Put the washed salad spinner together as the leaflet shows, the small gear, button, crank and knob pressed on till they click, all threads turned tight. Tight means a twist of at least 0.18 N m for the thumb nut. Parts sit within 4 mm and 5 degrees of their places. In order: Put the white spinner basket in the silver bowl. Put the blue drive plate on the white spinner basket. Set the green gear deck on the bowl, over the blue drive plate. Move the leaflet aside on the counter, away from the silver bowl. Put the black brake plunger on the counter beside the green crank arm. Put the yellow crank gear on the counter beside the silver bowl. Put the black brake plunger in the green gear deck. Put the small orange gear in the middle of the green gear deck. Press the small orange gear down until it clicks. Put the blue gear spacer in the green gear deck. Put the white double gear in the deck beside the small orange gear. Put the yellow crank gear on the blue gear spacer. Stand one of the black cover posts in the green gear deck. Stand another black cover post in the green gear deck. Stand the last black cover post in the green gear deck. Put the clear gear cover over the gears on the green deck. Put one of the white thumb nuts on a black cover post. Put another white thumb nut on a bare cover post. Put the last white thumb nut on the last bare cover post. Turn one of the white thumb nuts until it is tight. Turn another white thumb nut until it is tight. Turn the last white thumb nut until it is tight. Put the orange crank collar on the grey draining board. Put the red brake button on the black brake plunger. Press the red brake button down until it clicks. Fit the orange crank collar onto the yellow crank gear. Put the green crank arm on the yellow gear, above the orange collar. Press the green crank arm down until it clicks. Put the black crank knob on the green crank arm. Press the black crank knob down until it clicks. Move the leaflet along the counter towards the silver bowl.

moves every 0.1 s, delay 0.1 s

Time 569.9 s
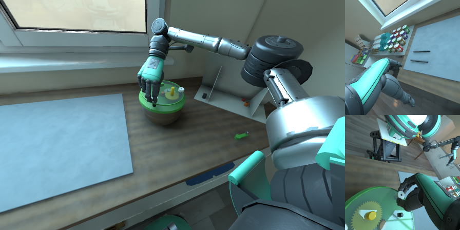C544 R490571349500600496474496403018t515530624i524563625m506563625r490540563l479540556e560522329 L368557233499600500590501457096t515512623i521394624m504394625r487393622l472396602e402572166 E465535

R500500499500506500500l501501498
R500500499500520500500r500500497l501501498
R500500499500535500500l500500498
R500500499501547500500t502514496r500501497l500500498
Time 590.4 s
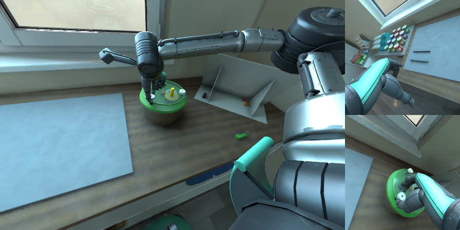C544 R485571351499600503494497600030t515525624i524570625m506570625r490541566l479539559e570508323 L368557233500600500590501457096t515512623i521394624m504394625r487393622l472396602e402571166 E465535

R501499498500444501500
R501500499500447501500e534522485
R501500500500451501500
R501499501499454502500
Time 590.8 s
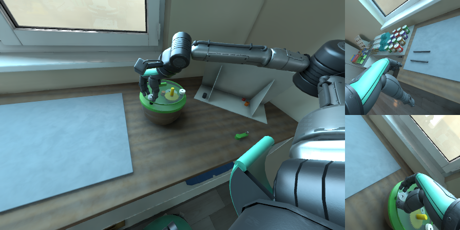C544 R485571350498600502426497567030t515525624i524570625m506570625r490541566l479539559e588518317 L368556233499600500590501457096t515512623i521394624m504394625r487393622l472396602e401571166 E465535

R501499501499455502500
R501499502499455501500t500499500
R501500501499453500500e485508512 Le500499500
R501500501499451500500
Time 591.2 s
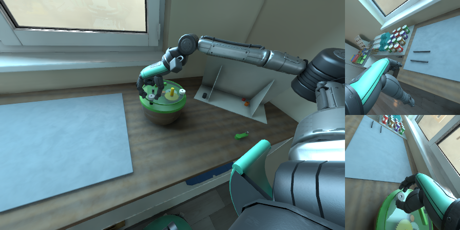C544 R486571350497600500400497509031t515524624i524570625m506570625r490541566l479539559e590522317 L368556233499600500590501457096t515512623i521394624m504394625r487393622l472396602e401571166 E465535

R501500500499447501500
R500499501499444501500t500502500i500498500m500498500
R500499501498443500500t500508500i500492500m500496500e449498520
R500499500499444499500t500510500i500496500
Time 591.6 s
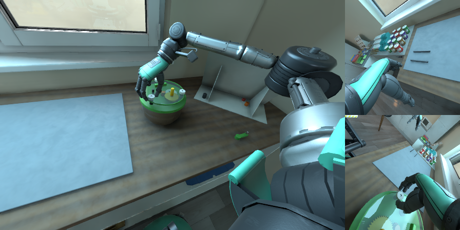C544 R486571351498600498422497438030t515524624i524569625m506569625r490541566l479539559e577524324 L368557233499600500590501457096t515512623i521394624m504394625r487393622l472396602e401571166 E465535

R500499500499449499500t500504500i500495500m500496500
R499501500499458499500t500497500i500496500m500496500e455499508
R499500500499475499500t499500500i500499500m500501500
R500500500500490499500t500508498i499497499m500498499r500500499l500500499
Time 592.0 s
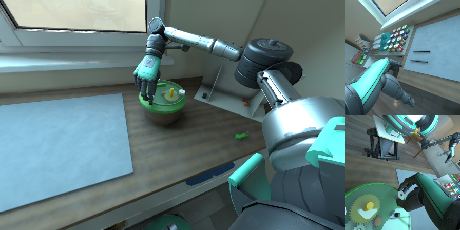C544 R486571351500600496477496403021t515528624i524564626m506564625r490541566l479539559e557523330 L368557233499600500590501457096t515512623i521394624m504394625r487393622l472396602e402571166 E465535

Rt501517496i499494498m500496498r500500497l500500497
Rt501512497i499495498m500496499
Rt501509498r500500497
Rt501510497i499494498m500496498r500500497l501501498
R500500499500509500500t501512496i499493498m500495498l501501498
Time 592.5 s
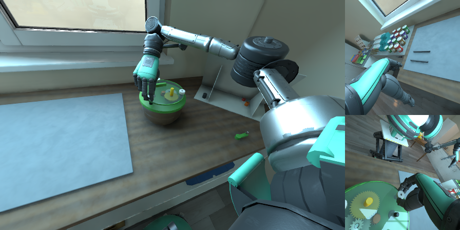C544 R486571351501600496480496402019t515531624i524564625m506565625r490541563l479540557e554523330 L368556233499600500590501457096t515512623i521394624m504394625r487393622l472396602e401571166 E465535

R500500499500524500500t501513496m500494498r500500497l501501498
R501500499500539500500r500500497l500500498e538500494
R501500499500549500500t502514496i499493498l500500498
R500500499500555500500t503516496i499492498m499493498r500501497l500500498
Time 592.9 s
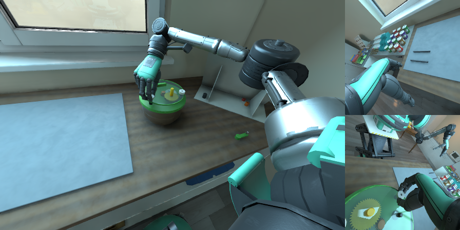C544 R486571351500600496452497412018t514531624i524563625m507564624r490541560l479541554e563523329 L368557233500600500590501457096t515512623i521394624m504394625r487393622l472396602e402571166 E465535

R499500499501557501500t504518494i498491497m499492497l500501498e552501480
R499501499501556501500t504519494
R498501498500553501500i498491497r499501498l500501499
R498501499500550501500
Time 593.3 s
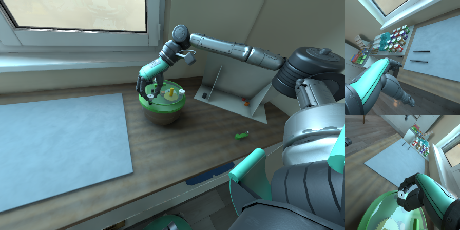C544 R486571351498600498404497472017t515531624i524563625m506563624r490541557l479541552e583524321 L368556233500600500590501457096t515512623i521394624m504394625r487393622l472396602e401571166 E465535

R498501499500548501500e517498489
R498501499501547500500
R498501499501547500500
R498501500501547500500e490490504
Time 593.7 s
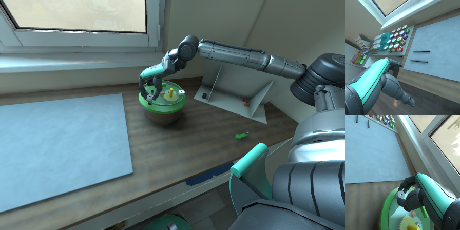C544 R485572351496600500409497540017t514531624i524563625m506563624r490542556l478542551e591524316 L368557233499600500590501457096t515512623i521394624m504394625r487393622l472396602e401572166 E465535

R498500501500549499500
R498500501500553499500
R498501502501556499500
R499500502501557499500e445479519
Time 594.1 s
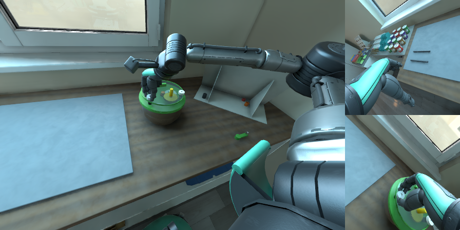C544 R485571351496600501456497590017t514531624i524563625m506563624r490542556l478542551e584519320 L368557233499600500590501457096t515512623i521394624m504394625r487393622l472396602e401572166 E465535

R499500502501558498500
R500500502501558498500e438484512
R500500502500555498500t502512497i499494499m500496499e442488507
R500500501500549498500t500502500i500499500m500499500e452485501
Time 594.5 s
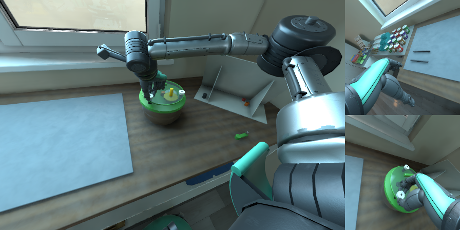C544 R485571351498600504535497594017t514531624i524563625m506563624r490542556l478542551e562512326 L368557233499600500590501457096t515512623i521394624m504394625r487393622l472396602e402571166 E465535

R501500501500538498500t500499500i500501500m500501500e463485497
R501500500500520499500t500499500i500502500m500502500
R501500500500507499500t501499500i500502500m500502500
Rt500498500i500502500m500503500
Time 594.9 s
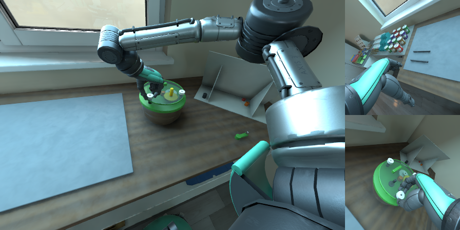C544 R485571352501600504578497563021t514529624i524565625m506564624r490542556l478542551e548506326 L368557233500600500590501457096t515512623i521394624m504394625r487393622l472396602e402571166 E465535

Rt501496500i500503500m500503500
Rm500502500
Rr500500501
R500500500500496500500i500501500m500501500r500498503l500498504
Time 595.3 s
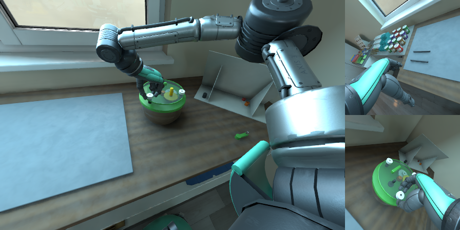C544 R485571352502600504578496562027t514525624i524568625m506568625r490542556l478542551e547506326 L368556233499600500590501457096t515512623i521394624m504394625r487393622l472396602e401571166 E465535

R500499500500482500500t500499500i500501500r500498506l500499503e513495498
R500497499500467500500m500502501l501497504
R500497498499455500500t501499500i500501500l501499504
R501500498499448500500r500500502l501499504e550505494
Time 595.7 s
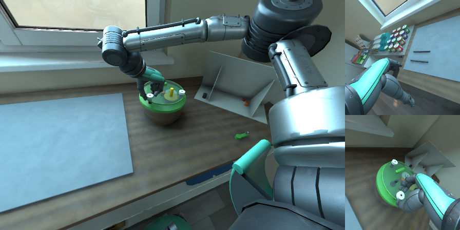C544 R485571352501600504561496579030t514524624i524569625m506569625r490540561l478540555e552505325 L368557233500600500590501457096t515512623i521394624m504394625r487393622l472396602e402571166 E465535

R501500499500444501500r500500502
R500500499500443501500r500500502l500500502e560517487
R500500499500443501500r500500502
R500500499500444501500r500500502l500500501
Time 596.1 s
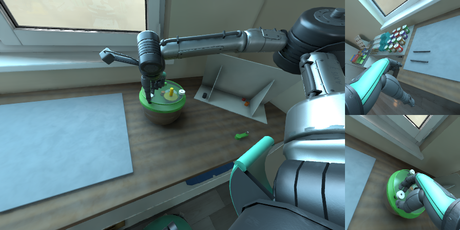C544 R485571351499600503489497599031t515524624i524569625m506570626r490540564l479539558e574509322 L368556233500600500590501457096t515512623i521394624m504394625r487393622l472396602e402571166 E465535

R501500499500448501500
R501499500500451501500e525517488
R501499500499455501500
R501499501499459502500
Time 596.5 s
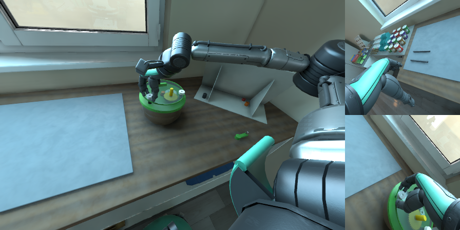C544 R485571350498600502424497565031t515524624i524569625m506570626r490540566l478539559e589518317 L368557233500600500590501457096t515512623i521394624m504394625r487393622l472396602e401571166 E465535

R501501501499471502500
R501502501
R500503500499497500500
R500504500
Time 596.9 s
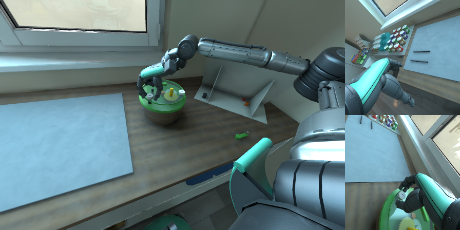C544 R485571351496600500404496528031t515524624i524569625m506570626r490540566l478539559e590521316 L368556233499600500590501457096t515512623i521394624m504394625r487393622l472396602e401571166 E465535

hold
hold
R501501502
R501498503t500502500i500497500m501497500
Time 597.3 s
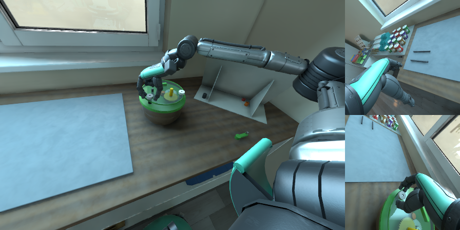C544 R485571351496600500404497528031t515524624i524569625m506570626r490540566l478539559e590521317 L368557233499600500590501457096t515512623i521394624m504394625r487393622l472396602e401571166 E465535

Rt500504500i500495500m501495500
R500498501m500495500
Rt500504500i500495500m500494500
Rt500504500i500495500m500495500
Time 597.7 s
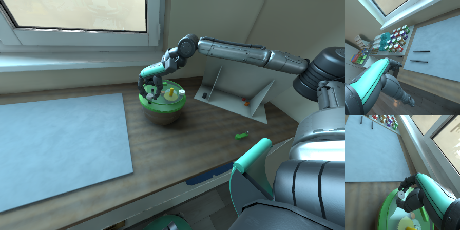C544 R485571351496600499404497528024t515527624i524565625m507566626r490540566l478539559e590521316 L368557233499600500590501457096t515512623i521394624m504394625r487393622l472396602e402571166 E465535

Rm500499499
Rt500505499i499498499m500497498
Rt501516495i498493497m499492496r500501498l501501498
Rt502520493i498491497m499490496r500500497
Rl501500497
Ri499490497m500489496r500500497l501500497
Rt501518494r500500497
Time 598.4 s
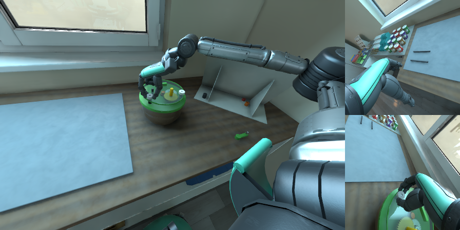C544 R485571351496600499404497528018t516530624i524563625m506563625r490540563l479540557e590521316 L368556233499600500590501457096t515512623i521394624m504394625r487393622l472396602e401571166 E465535

R500499500500502500500i498490497l500500498
R500499500500511500500r500500497l500500498
R500499500501520500500e503495497
R500499500501525500500r500501497l500501498
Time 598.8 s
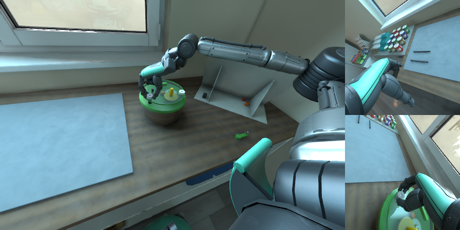C544 R485571351496600499406497534017t516530624i524562625m506563625r490540560l479540555e590521316 L368557233499600500590501457096t515512623i521394624m504394625r487393622l472396602e402571166 E465535

R499499500500527500500
R499500500500527500500
R499499501500527500500t503519494i499492497r500501498l500501498
R500499500500527500500e488488505
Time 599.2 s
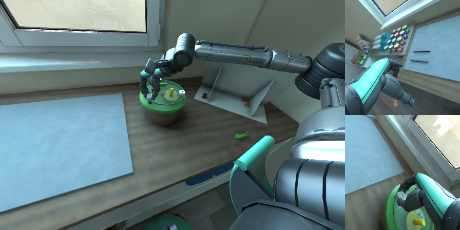C544 R485571352496600501425496566017t514530624i524561625m507563625r490541558l478541553e589519316 L368557233499600500590501457096t515512623i521394624m504394625r487393622l472396602e402572166 E465535

R500499500500526500500
R500499500500517500500t504519494i498493498r500502499
hold
hold
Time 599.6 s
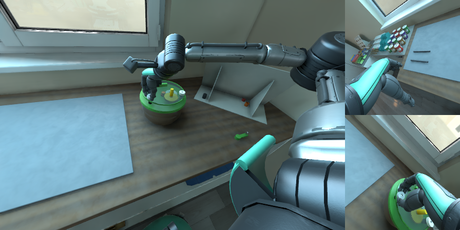C544 R485571352496600502450496587017t514530624i524561625m507563626r490542556l478541551e585515319 L368557233499600500590501457096t515512623i521394624m504394625r487393622l472396602e402572166 E465535

Rt504520493i499492497m499488495
Rt504523492i499490497m499487495
Rt505526491i498489496m499486494
R500499500500506500500t505527490i498489496m499485494
R500499500500516500500t504520493i498492497m499489495r499500500
